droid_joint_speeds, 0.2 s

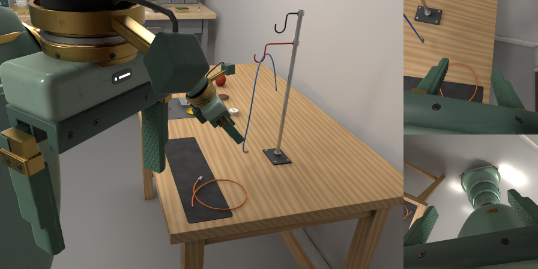R joints 127 4 -89 92 -94 112 -128, 344 52 444, 0 0 -100, 0 -100 0, 110. L joints 90 137 -109 136 54 -57 78, 204 595 213, 45 45 -77, 69 -72 -2, 67. Torso joints 400. Base. Camera 528 -113 635, -44 75 -49, 85 52 4

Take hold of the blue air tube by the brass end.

[0.00, 0.00, 0.00, 0.00, 0.00, 0.00, 0.00, 0.00, 0.36, -0.08, -0.39, -0.03, -0.49, -0.63, 0.98, 0.42, 0.000, 0.000, 0.000, 0.00]
